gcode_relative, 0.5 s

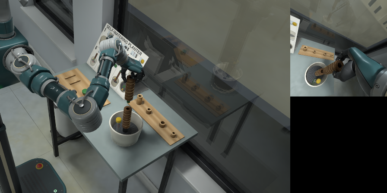R 457 -327 398, 0 0 -100, 93 -37 0, 35, tips 15 20 124, 24 69 125, 6 70 125, -10 40 63, -21 39 57. Base. Camera -267 -1147 1313, 52 52 -68, 77 -62 12

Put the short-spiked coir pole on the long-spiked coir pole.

G91 G1 X3.3 Y2.0 Z-33.2 A0.0 B0.0 C0.0 S19.9
M100 (thumb) -1.1 0.5 0.5
